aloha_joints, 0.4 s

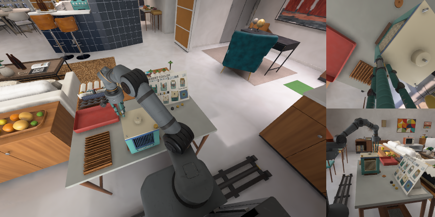R joints 4 -33 45 68 -22 79 18, 615 209 242, -1 1 -100, -21 -98 0, 36. Torso joints 822. Base. Camera 13 138 874, 62 -25 -74, -37 -93 0
[0.074, -0.575, 0.790, 1.186, -0.384, 1.381, 0.313, 0.28, 0.822, 0.000, 0.000, 0.000]

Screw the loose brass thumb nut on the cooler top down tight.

[0.097, -0.609, 0.793, 1.182, -0.387, 1.378, -0.571, 0.28, 0.822, 0.000, 0.000, 0.000]
